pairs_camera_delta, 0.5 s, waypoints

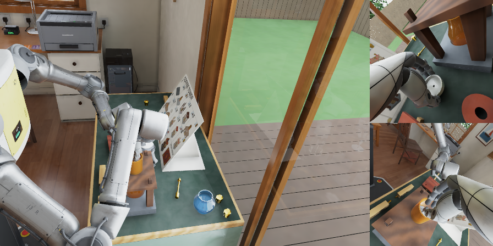R -174 111 963, -12 80 59, -45 -57 69, 10, tips 16 38 134, 26 63 136, 6 64 135, -11 47 61. L -184 174 1206, -9 82 57, -86 -36 37, 54, tips 13 -14 134, 25 -84 135, 6 -85 136, -11 -44 71. Base. Camera 866, 9 -82 -57

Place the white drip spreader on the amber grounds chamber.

R: position x=+50 y=-17 z=-40 rotation rx=-2.0 ry=+14.1 rz=+9.7 grip=+9 thumb thumb_x=-1 thumb_y=-4 thumb_z=+0 index index_x=-1 index_y=+5 index_z=-1 middle middle_x=+0 middle_y=+4 middle_z=+1 ring ring_x=+0 ring_y=-3 ring_z=+10 | L: position x=+0 y=+0 z=+0 rotation rx=+0.0 ry=+0.0 rz=-0.1 grip=-18 thumb thumb_x=+1 thumb_y=-19 thumb_z=-2 index index_x=-1 index_y=+8 index_z=-1 middle middle_x=+0 middle_y=+9 middle_z=-2 ring ring_x=+0 ring_y=+0 ring_z=-3 | base forward=+0 left=+0 turn_left=+0.0
